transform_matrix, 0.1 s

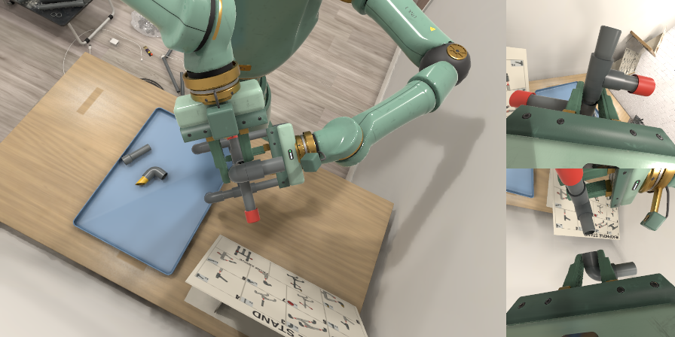R 629 -19 479, 56 31 -77, -24 95 20, 26. L 575 -17 356, 21 -94 -26, -89 -29 36, 25. Base. Camera 802 -47 921, -37 11 -92, -3 99 12
right matrix: -0.794 -0.241 0.558 0.629 -0.073 0.950 0.305 -0.019 -0.603 0.201 -0.772 0.479; gripper: 0.026
left matrix: 0.412 -0.887 0.210 0.575 -0.154 -0.294 -0.943 -0.017 0.898 0.356 -0.258 0.356; gripper: 0.025
base: 0.000 0.000 0.000

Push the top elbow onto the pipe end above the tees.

right matrix: -0.776 -0.310 0.550 0.619 -0.157 0.939 0.307 -0.010 -0.611 0.151 -0.777 0.472; gripper: 0.000
left matrix: 0.415 -0.886 0.208 0.575 -0.156 -0.294 -0.943 -0.017 0.896 0.359 -0.260 0.356; gripper: 0.000
